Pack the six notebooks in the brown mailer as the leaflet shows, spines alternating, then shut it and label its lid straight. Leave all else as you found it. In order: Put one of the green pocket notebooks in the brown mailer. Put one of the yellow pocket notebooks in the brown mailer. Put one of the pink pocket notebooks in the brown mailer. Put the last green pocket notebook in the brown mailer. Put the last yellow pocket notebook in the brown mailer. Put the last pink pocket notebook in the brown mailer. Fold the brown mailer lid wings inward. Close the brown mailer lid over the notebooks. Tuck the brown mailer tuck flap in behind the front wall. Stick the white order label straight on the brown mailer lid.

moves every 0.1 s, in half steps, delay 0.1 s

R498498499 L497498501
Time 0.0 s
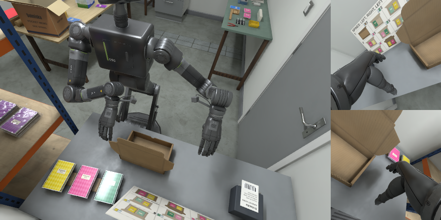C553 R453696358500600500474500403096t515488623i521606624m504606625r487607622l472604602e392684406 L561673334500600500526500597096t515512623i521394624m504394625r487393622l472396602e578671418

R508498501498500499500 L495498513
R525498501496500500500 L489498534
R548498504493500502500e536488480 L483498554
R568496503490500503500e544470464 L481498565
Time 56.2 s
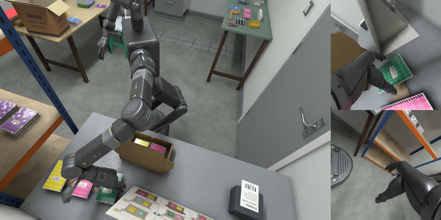C553 R402709539494600502458500409095t515492624i524602625m507602625r490540566l479539560e442598594 L458711293502600505401501517096t515512623i524395624m506394625r490460567l478461560e489628334

hold
Lt500498500i500504501m500502500
Lt500493501i500508501m500507500
Lt500491501m500512500
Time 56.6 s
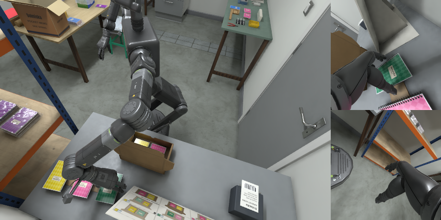C553 R402709539494600502458500409095t515492624i524602625m507602625r490540566l479539560e442598594 L458712292502600505401501517096t515511623i524397625m506395625r490460567l478461560e489628334

Lt500492501i500505500m500505500
Lt500495500i500504500m500505500
Lt500494501i500502500m500502500r500500499l501500499
Lt500488502i499505501m500506500r500500497l501500497
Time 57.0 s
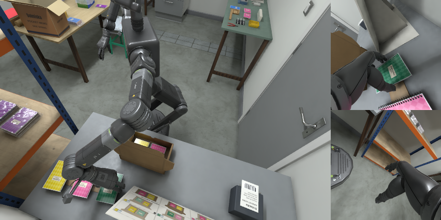C553 R402709539494600502458500409095t515492624i524602625m507602625r490540566l479539560e442598594 L458712292502600505401501517086t515504624i524404625m506403625r490460567l478461560e489628334

Lt500483502i499507501m500508500
Lr500500497l501500497
Lt500484501i500509501r500500497l501500497
Lm500509500r500500497
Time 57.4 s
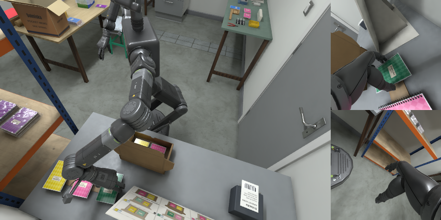C553 R402709539494600502458500409095t515492624i524602625m507602625r490540566l479539560e442598594 L458712292502600505401501517083t515502625i523404625m506403625r490460563l479461557e489628334

Lt501483501r500500497l500500498
Lr500500497l500500498
hold
L499488502r500499497l500499498
L497474503
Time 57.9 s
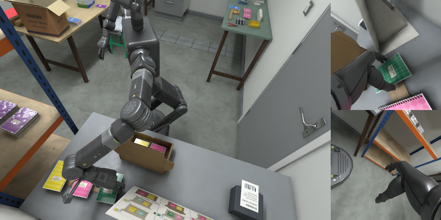C553 R402709539494600502458500409095t515492624i524602625m507602625r490540566l479539560e442598594 L458712292502600505401501517083t515502625i524404625m506404625r491461559l479461553e489628334

L487454510500510500500
L472440521500524500500r499499499l500499499
L451446543500546500500
L433464561501568498500
